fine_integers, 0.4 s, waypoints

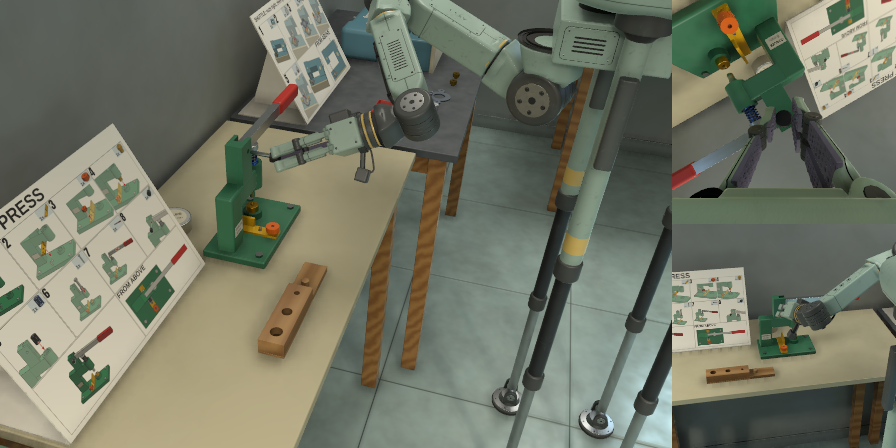R 651 315 192, 89 22 -40, 2 86 51, 20. Base. Camera 299 1324 788, 20 -80 -57, -96 -27 4
65137,31454,19211,3467,19872,5303,2012,0,0,0

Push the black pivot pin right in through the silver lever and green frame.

65580,31387,19198,3476,19873,5298,0,4,4,2
